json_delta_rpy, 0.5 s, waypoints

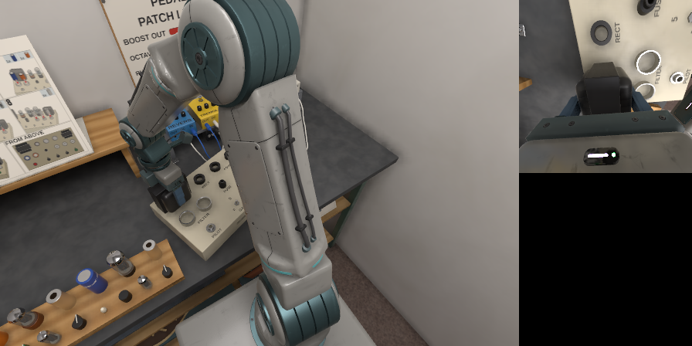R 465 118 103, 0 1 -100, -94 -35 0, 76. Base. Head -30 50. Camera -14 113 666, 56 -32 -76, -50 -87 0

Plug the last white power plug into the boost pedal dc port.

{"arm": {"position": {"x": 55.8, "y": -3.3, "z": 5.0}, "rotation": {"roll": -0.1, "pitch": -0.1, "yaw": -6.3}, "grip": 0.60}, "head": {"pan": 0.4, "tilt": -0.1}}
